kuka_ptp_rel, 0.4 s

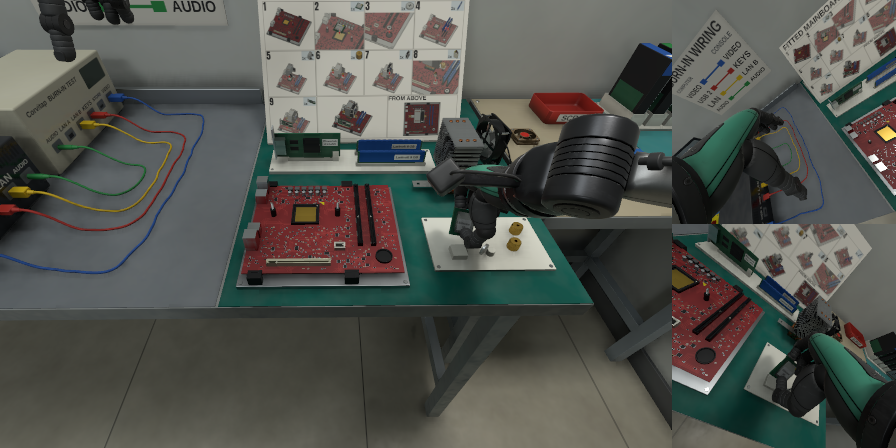R joints 105 67 -96 129 51 -71 72, 509 -191 58, 4 0 -100, 100 -3 4, 4, tips 18 31 107, 19 56 107, 7 45 64, -10 42 57, -22 41 52. L joints 109 52 -59 98 72 -98 40, 571 233 299, 0 0 -100, -100 0 0, 96, tips 15 12 123, 21 -106 124, 4 -106 125, -12 -107 122, -28 -104 102. Torso joints 161. Base. Camera 190 -2 402, 70 -2 -72, -2 -100 0

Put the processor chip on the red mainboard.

R: PTP_REL {A1 1.47, A2 -16.99, A3 0.58, A4 -8.11, A5 1.04, A6 -5.52, A7 7.04}
R: GRIP(0.0)
R: SET_ring({ring_x 0.0, ring_y 0.5, ring_z -1.0})
L: PTP_REL {A1 -0.02, A2 0.04, A3 0.01, A4 0.14, A5 0.01, A6 -0.03, A7 0.09}
